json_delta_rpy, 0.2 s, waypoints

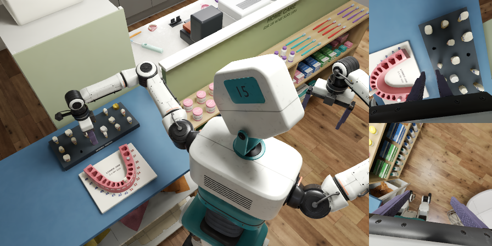R 412 -155 293, 0 0 -100, 0 -100 0, 128. L -54 666 114, 0 -2 -100, 50 87 -1, 32. Base. Camera -471 -140 1235, 50 35 -79, 54 -84 -4

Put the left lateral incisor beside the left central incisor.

{"right": {"position": {"x": -0.1, "y": -0.1, "z": 0.2}}, "left": {"position": {"x": 8.5, "y": 30.6, "z": -10.0}, "rotation": {"roll": 1.0, "pitch": -0.2, "yaw": -2.5}}}
